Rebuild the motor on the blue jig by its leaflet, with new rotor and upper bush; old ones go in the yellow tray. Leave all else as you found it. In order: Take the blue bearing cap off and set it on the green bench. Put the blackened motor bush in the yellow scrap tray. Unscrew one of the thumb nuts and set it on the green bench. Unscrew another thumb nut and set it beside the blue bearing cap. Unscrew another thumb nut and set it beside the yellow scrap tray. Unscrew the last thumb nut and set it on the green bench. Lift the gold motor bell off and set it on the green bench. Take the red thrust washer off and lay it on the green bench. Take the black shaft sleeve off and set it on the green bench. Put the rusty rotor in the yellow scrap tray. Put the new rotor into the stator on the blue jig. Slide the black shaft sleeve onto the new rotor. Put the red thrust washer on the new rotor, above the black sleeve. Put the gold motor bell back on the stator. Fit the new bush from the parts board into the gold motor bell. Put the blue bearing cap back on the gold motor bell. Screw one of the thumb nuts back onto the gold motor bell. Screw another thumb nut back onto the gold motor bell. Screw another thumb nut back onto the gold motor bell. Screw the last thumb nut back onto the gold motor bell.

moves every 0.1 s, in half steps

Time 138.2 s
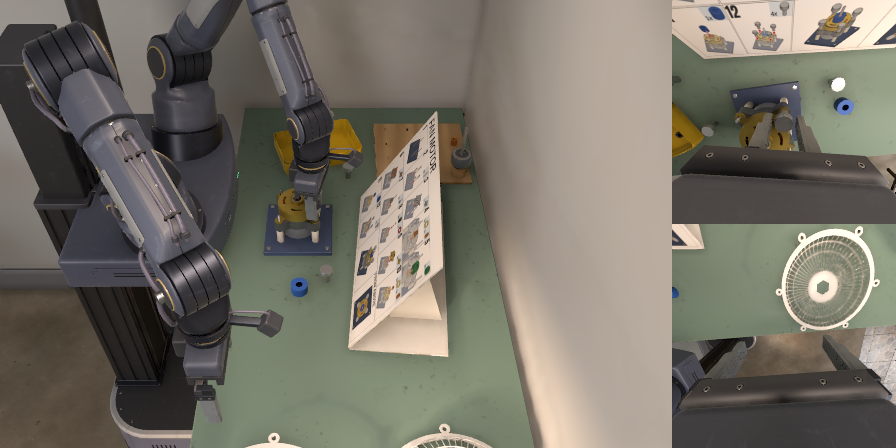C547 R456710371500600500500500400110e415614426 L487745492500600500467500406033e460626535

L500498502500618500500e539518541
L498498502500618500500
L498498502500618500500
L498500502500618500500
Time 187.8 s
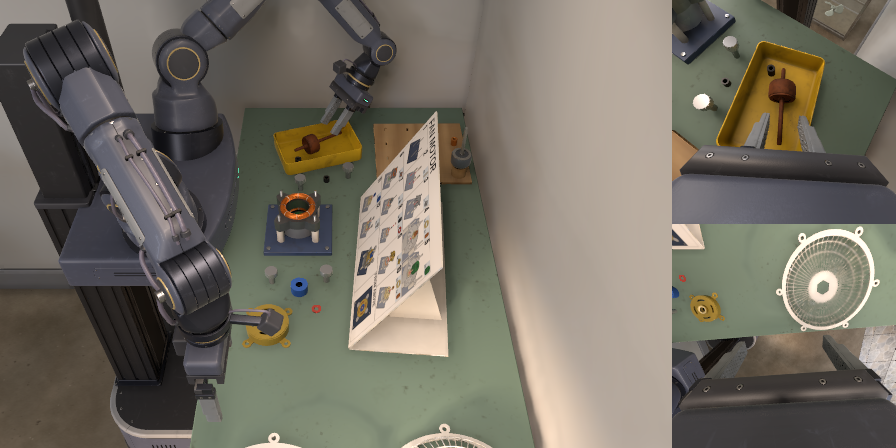C547 R456710371500600500500500400110e415614426 L494756577447579468449500586040e475649595

L532414454503474496500
L544420438505448495500
L555426432508422491500
L564428436512404490500
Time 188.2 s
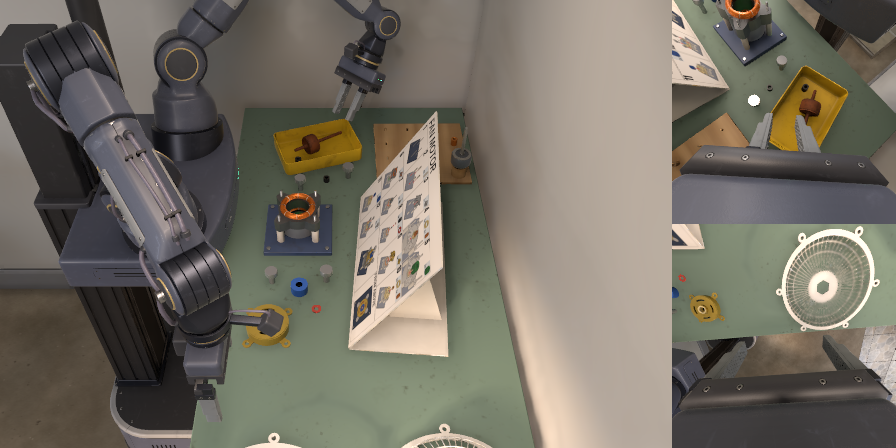C547 R456710371500600500500500400110e415614426 L503738565465583456421500562026e466637592

L575432444514396493500
L585438454515394495500
L597446467516392499500e472458447
L604450479516390503500e489468434
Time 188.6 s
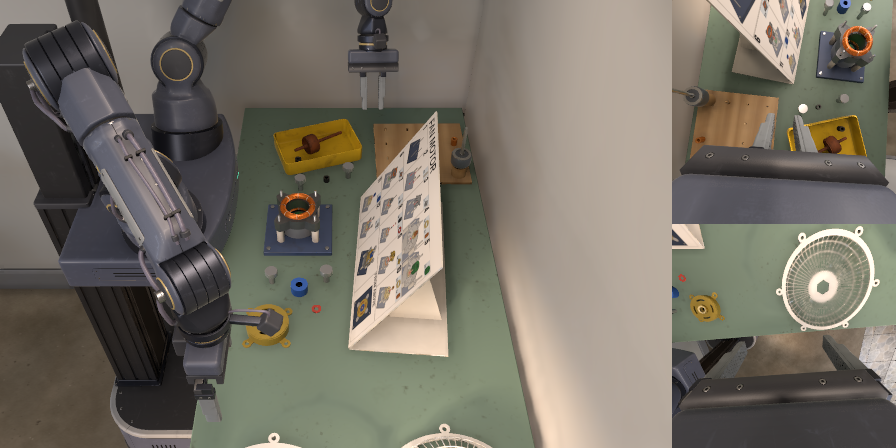C547 R456710371500600500500500400110e415614426 L522725555505589455401499487026e456625583

L605456487515394505500
L604462491514394509500
L608466494514390511500
L606470493512396513500
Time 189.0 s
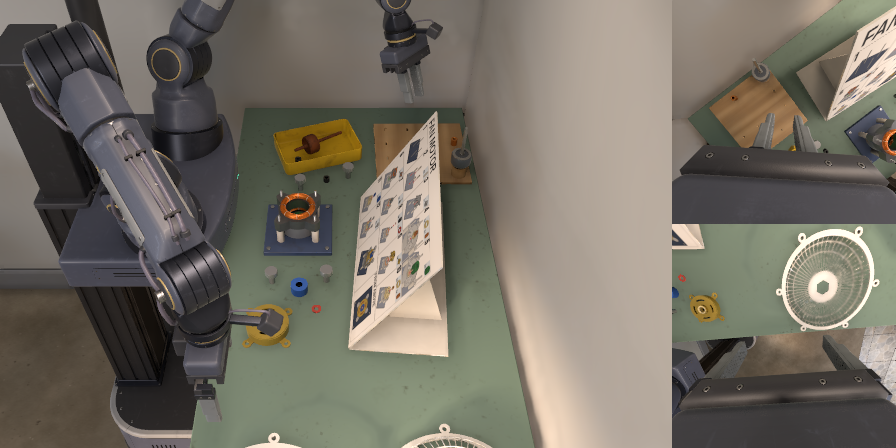C547 R456710371500600500500500400110e415614426 L545717552527594480441499419026e461624565

L603480487508414512500
L600496482504438509500
L588518481501464504500
L568538486500486502500
